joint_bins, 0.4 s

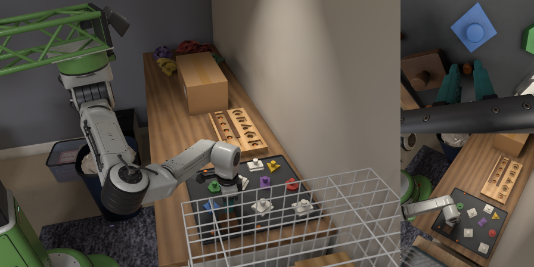R joints 101 80 -115 124 67 -76 51, 617 -302 24, 0 0 -100, 39 92 0, 24. Torso joints 417. Base. Camera 213 -928 852, 38 73 -57, 86 -50 -7

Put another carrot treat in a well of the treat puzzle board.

128 128 128 128 128 128 128 32 128 128 128 128
